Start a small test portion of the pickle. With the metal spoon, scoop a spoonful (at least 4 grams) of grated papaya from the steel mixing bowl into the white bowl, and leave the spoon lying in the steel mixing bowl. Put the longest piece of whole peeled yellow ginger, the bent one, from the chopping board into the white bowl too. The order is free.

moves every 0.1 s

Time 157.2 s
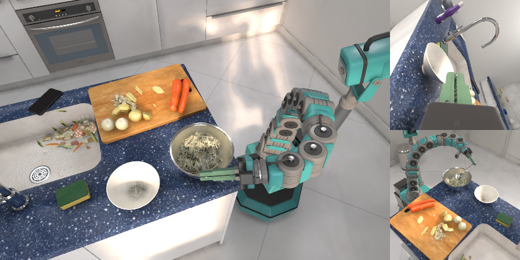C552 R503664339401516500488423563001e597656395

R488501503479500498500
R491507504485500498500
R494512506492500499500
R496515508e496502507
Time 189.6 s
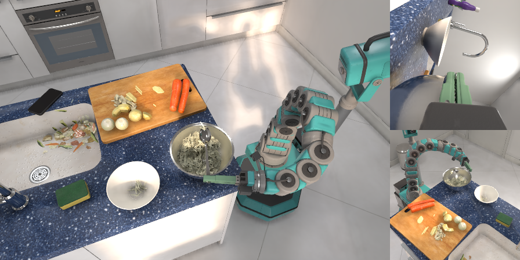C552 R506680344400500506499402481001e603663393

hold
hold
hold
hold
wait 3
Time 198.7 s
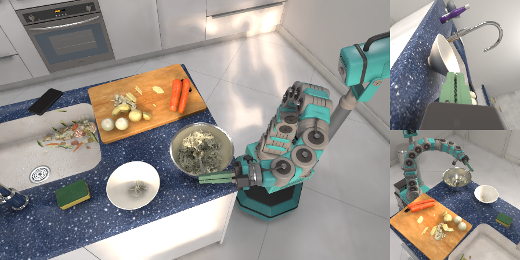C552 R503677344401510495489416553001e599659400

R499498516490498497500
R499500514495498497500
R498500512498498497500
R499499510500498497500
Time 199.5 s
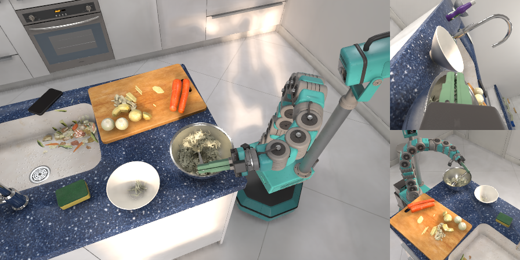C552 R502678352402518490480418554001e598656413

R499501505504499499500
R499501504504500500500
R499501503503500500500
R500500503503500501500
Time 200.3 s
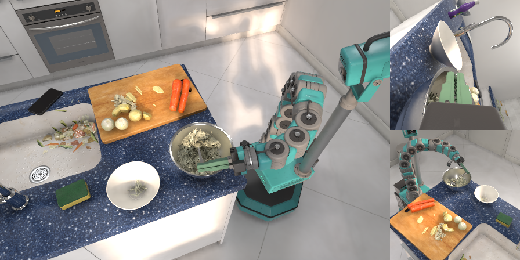C552 R502679353402519491479414546001e597656414

R500499501502500501500
R500499500503500501500
R500499500503500500500
R500499501503500500500
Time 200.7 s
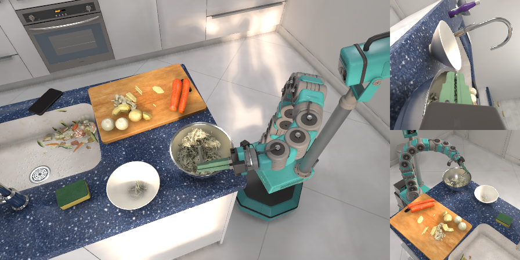C552 R502679353402518492480412543001e597656413

hold
R500499501502500501500
R500499500503500501500
Re496500498
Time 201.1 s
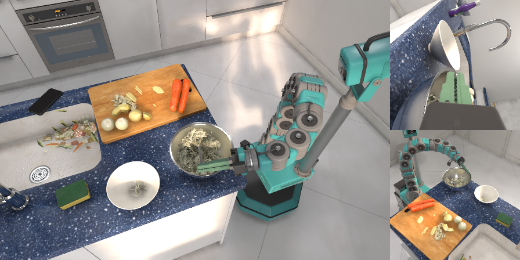C552 R502679353402518493481410540001e598656412

R500499500502500500500
R500498500502500500500
R500498499503500501500
R500498499503500501500
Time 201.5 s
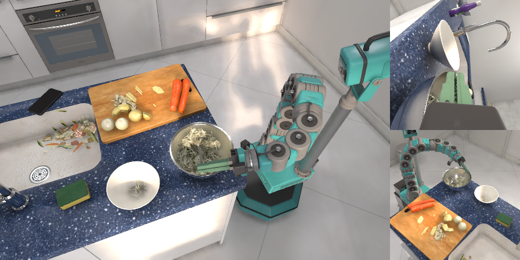C552 R502678352402517493481409537001e596656412

R500498499502500501500
R500498499502500501500
R500498499503501502500
R501497499503501502500
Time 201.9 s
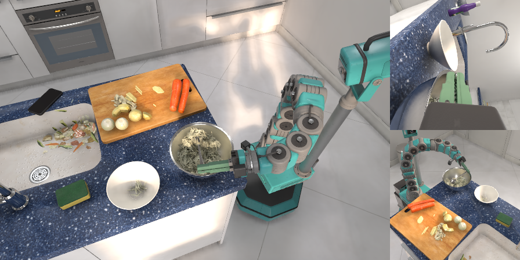C552 R502678351401516495483407533001e597656410

R501497498503500502500
R500497498504500502500
R500498497505501503500
R500499496506501504500
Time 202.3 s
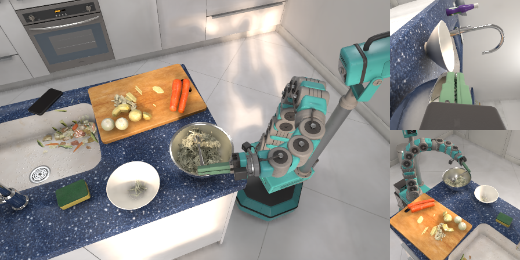C552 R502677350401512496487405527001e598657407

R500499495507501505500
R501500495509501505500
R501501494512500505500
R500502494515500505500
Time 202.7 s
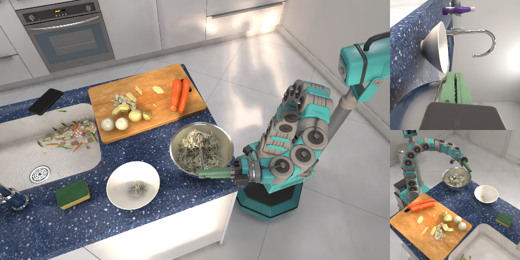C552 R503678347400505498495401512001e600660402

R500503494518500504500
R501503494519500503500
R501503496517500503500e499505491
R501502498512500502500
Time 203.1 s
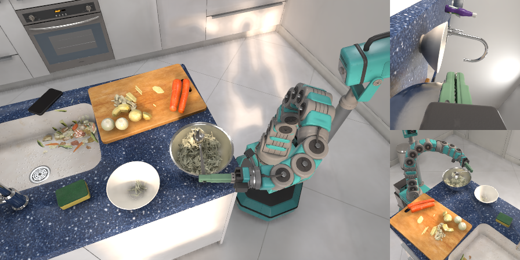C552 R503679344400501499500401486001e601662397

R500501499508500501500
R500500500
hold
hold
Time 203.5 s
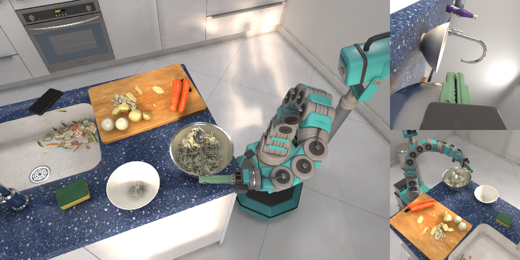C552 R503680344400500499500402481001e601663396

hold
hold
hold
hold
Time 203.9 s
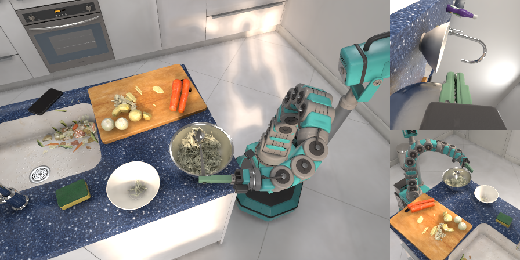C552 R503680344400500499500402481001e601663396

hold
hold
hold
hold
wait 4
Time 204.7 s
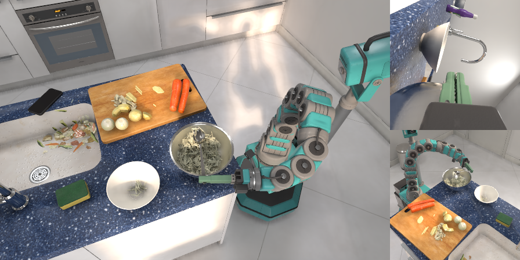C552 R503680344400500499500402481001e601663396

hold
hold
hold
hold
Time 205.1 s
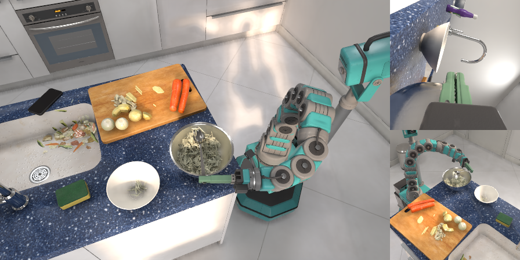C552 R503680344400500499500402481001e601663396

hold
R500499501501500500500
hold
hold
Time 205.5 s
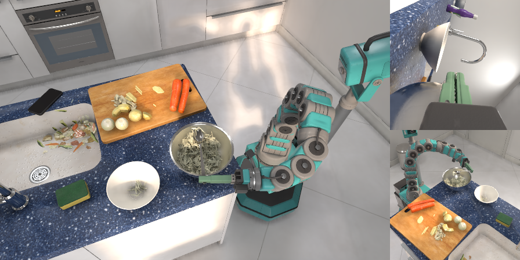C552 R503680344400500499500402481001e601663396

hold
hold
hold
hold
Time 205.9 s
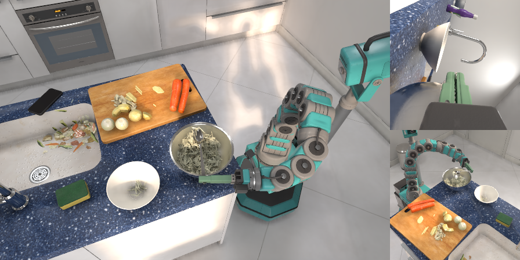C552 R503680344400500499500402481001e601663396

hold
hold
hold
hold
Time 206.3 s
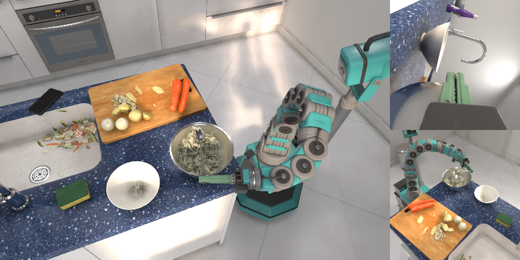C552 R503680344400500499500402481001e601663396

hold
hold
hold
hold
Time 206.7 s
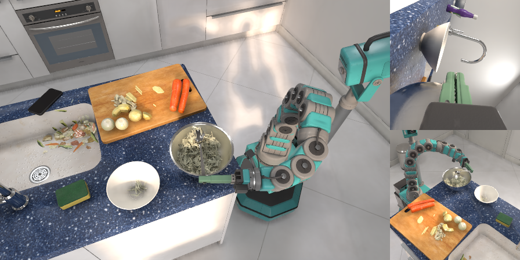C552 R503680344400500499500402481001e601663396

hold
hold
hold
hold
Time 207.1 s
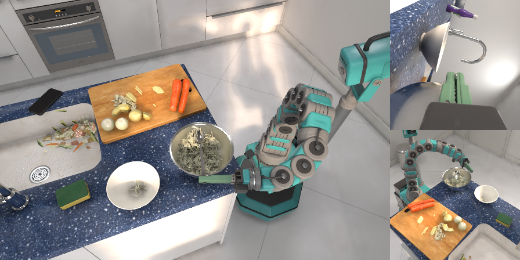C552 R503680344400500499500402481001e601663396

hold
hold
hold
hold
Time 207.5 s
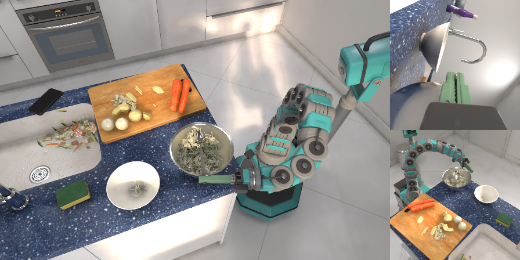C552 R503680344400500499500402481001e601663396

hold
hold
hold
hold
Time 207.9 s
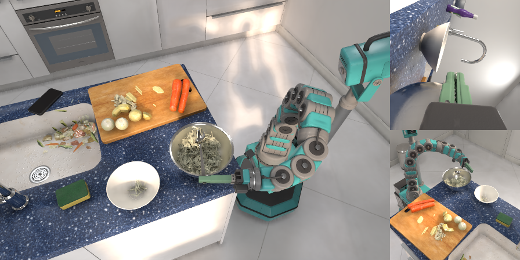C552 R503680344400500499500402481001e601663396

hold
hold
hold
hold
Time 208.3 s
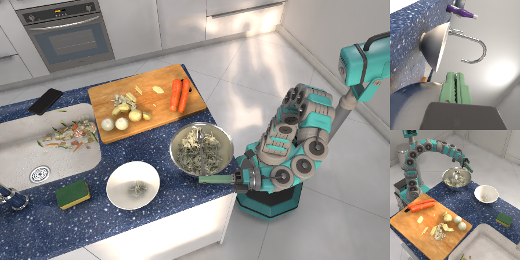C552 R503680344400500499500402481001e601663396

hold
hold
hold
hold
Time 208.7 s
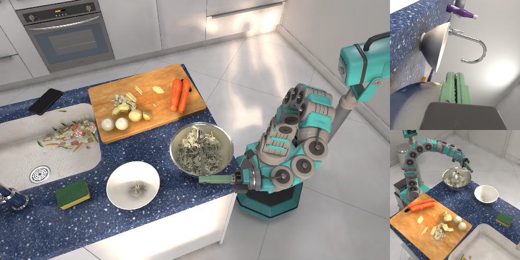C552 R503680344400500499500402481001e601663396

hold
hold
hold
hold
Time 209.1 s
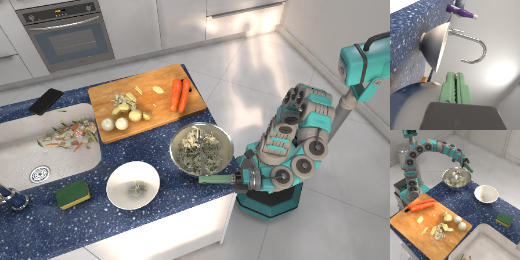C552 R503680344400500499500402481001e601663396

hold
hold
hold
hold
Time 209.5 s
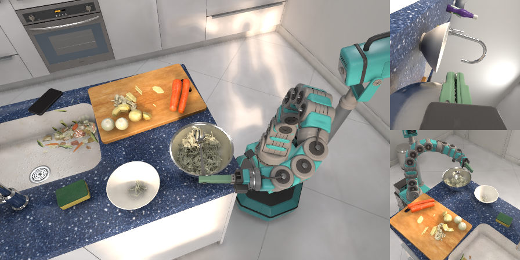C552 R503680344400500499500402481001e601663396

hold
hold
hold
hold
